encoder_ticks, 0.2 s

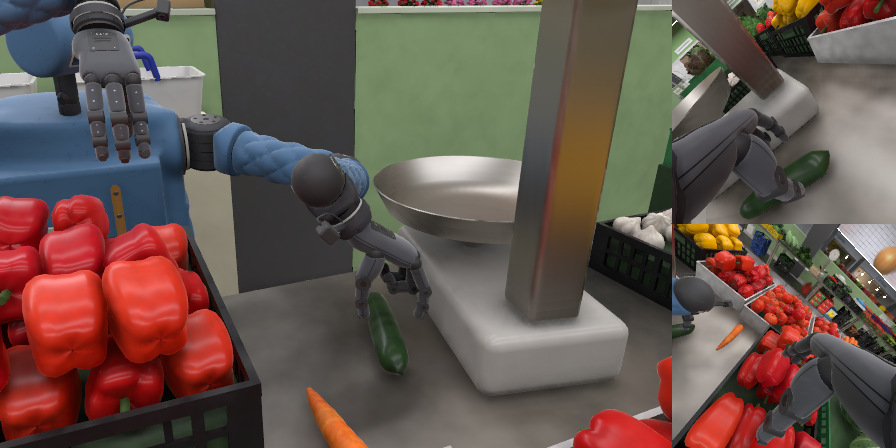R joints 142 -2 -82 70 -90 98 -107, 521 84 350, 0 0 -100, 100 0 0, 96, tips 17 -13 122, 29 106 124, 6 107 125, -18 107 121. L joints 93 43 -64 81 40 -115 94, 653 405 97, 0 0 -100, -28 -96 0, 42, tips 17 -7 124, 27 -86 125, 6 -44 75, -13 -40 67. Torso joints 215. Camera 1280 54 517, -85 36 -37, 39 92 0
3663,2020,1110,2846,1023,3162,829,96,17,-13,122,29,106,124,6,107,125,-18,107,121,3103,2535,1320,2975,2508,734,3119,42,17,-7,124,27,-86,125,6,-44,75,-13,-40,67,215

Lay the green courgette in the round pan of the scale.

3663,2020,1109,2846,1023,3162,828,96,17,-13,122,29,106,124,6,107,125,-18,107,121,3076,2535,1319,2975,2498,755,3131,42,17,-7,124,28,-86,125,6,-44,75,-13,-40,67,215
